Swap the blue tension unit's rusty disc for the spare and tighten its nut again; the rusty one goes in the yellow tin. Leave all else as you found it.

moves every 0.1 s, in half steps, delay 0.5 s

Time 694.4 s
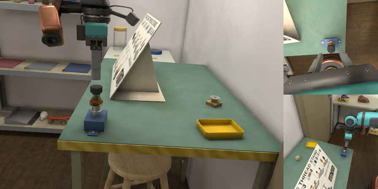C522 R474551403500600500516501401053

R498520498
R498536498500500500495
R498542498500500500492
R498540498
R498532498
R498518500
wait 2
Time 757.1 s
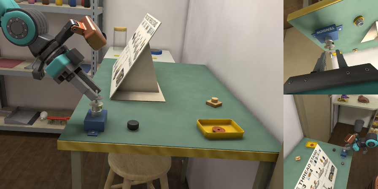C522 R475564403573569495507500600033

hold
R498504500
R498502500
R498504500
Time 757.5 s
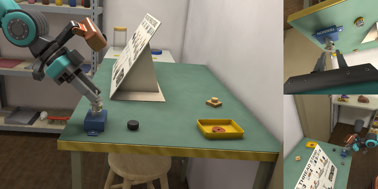C522 R475565402572569495507500600033

R498502500
R498504500
R498504500
R498504500500500502500
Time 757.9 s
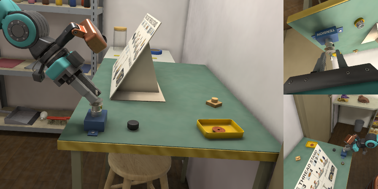C522 R475566403572569495507500600033

R498506500
hold
R498504500500500500500
hold
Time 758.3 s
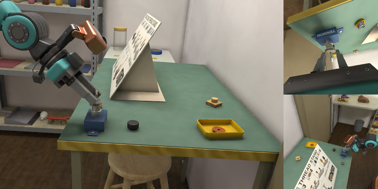C522 R475567403573569495507500600033

hold
R500502500500500500500
R498498500
hold
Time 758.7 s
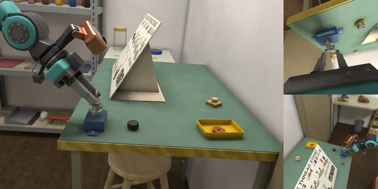C522 R475567403573569495507500600033

hold
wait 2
R498498500500500500515
hold
hold
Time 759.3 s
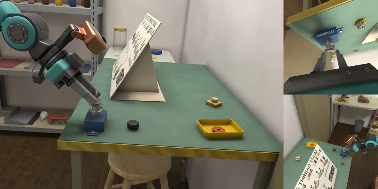C522 R475567403573568495507500600033

hold
hold
hold
R498484500
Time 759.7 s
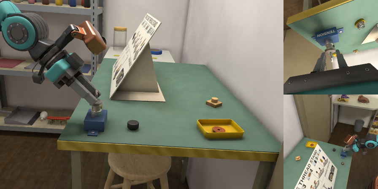C522 R475567403573568495507500600048

R498468502
R497440512500498500500
R497422528500494500497
R493434566500488500500
R491466600500480498500
R489504623500476498500
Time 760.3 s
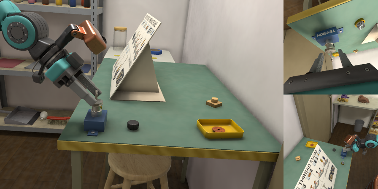C522 R475565402573568495507500600048

R487530619500476500500
R490562589500482500500
R494582554
R496578522
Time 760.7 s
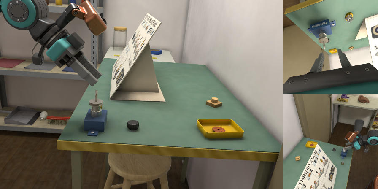C522 R474554412573568500500500600045

R497556508
R496526502
hold
R498500500
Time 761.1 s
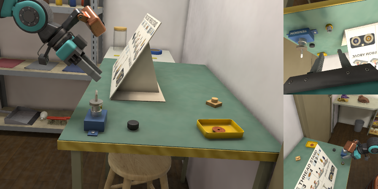C522 R473563429573568508489501599045

hold
hold
hold
hold
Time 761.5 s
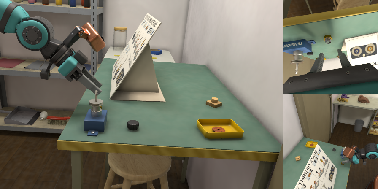C522 R473571430573568508489500599045

hold
R498508500
R498522500
R498542500
R498554500
R498552498
R498540498
R498520500
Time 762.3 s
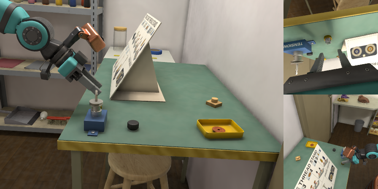C522 R473572430573568508488500599045

hold
R498500500
hold
hold
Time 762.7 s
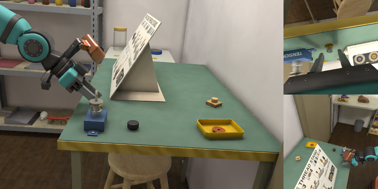C522 R473581430573568508488500599045

R498498500500500500460
R498498500500500500460
R498498500500500500460
R498498500500500500474
hold
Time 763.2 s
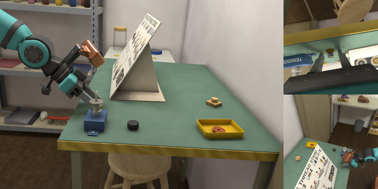C522 R473583430573568508488500599045

hold
R498484500
R498468500
R498436500
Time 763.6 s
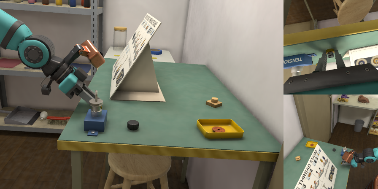C522 R473583430573568508488500599026

R498410498
R501388488
R503384474500504500500
R506398442500510500500
R509420415500516498500
R512450393500520498500
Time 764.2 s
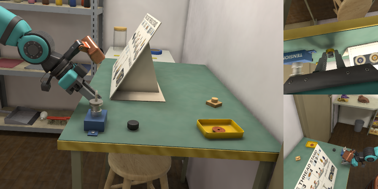C522 R473576430573568508488500599026

R512474389500520498500
R508496406498518500500
R507510434498512500500
R502520464498508500500
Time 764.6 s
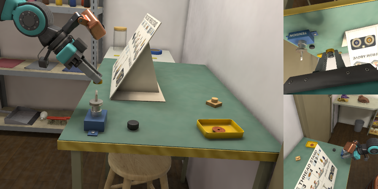C522 R473557424573569506492500600026

R500524484
R498516496
hold
hold
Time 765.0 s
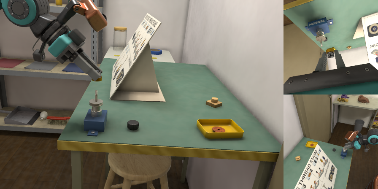C522 R476553406573568498503499600026

hold
R498500500
R498504500
R498508500
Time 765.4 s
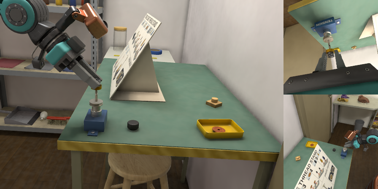C522 R476557402573568496506500600026

R498508502
R498508502
R498508500
R498508500
R498508500
